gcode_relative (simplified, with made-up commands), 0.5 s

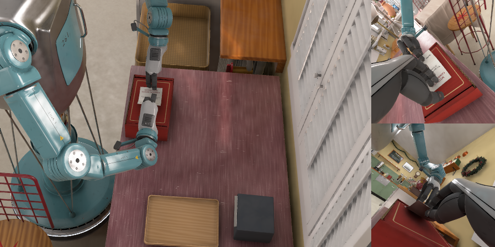R 365 -18 878, -3 83 -56, 8 56 83, 0, tips 15 41 124, 21 52 124, 5 55 124. L 357 91 870, 0 4 -100, -6 100 4, 24, tips 15 -27 124, 21 -66 125, 4 -66 125. Base. Camera 513 -1057 2224, -1 59 -81, 99 11 6

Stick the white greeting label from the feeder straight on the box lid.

T2 G91 G1 X0.7 Y-5.0 Z-12.2 A2.4 B0.1 C-0.2 S24.4
